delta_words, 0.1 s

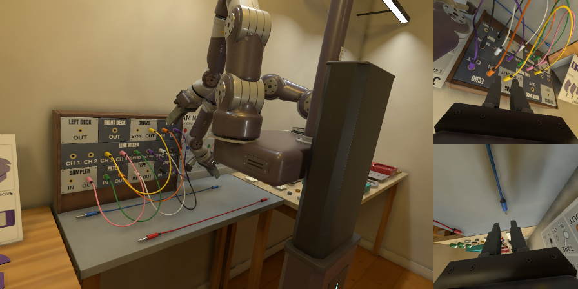R 39 380 1115, 49 76 43, -66 0 75, 22. L -153 120 911, -59 76 27, -42 0 -91, 22. Base. Camera 456, 3 21 98, 99 -12 0

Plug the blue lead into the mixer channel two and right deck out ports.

R down 17 tipaway 0 L right 0 tipaway 0
